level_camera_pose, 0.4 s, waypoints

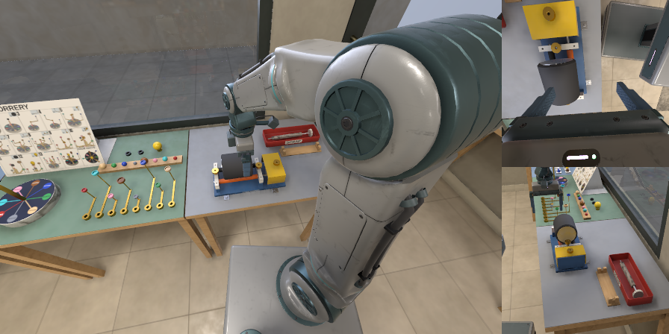R -23 469 405, 0 100 -1, 17 -1 -99, 110. Base. Camera 695, 0 79 62, 100 0 0
R494617351500600499517499401110 B500500500

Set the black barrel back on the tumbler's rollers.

done
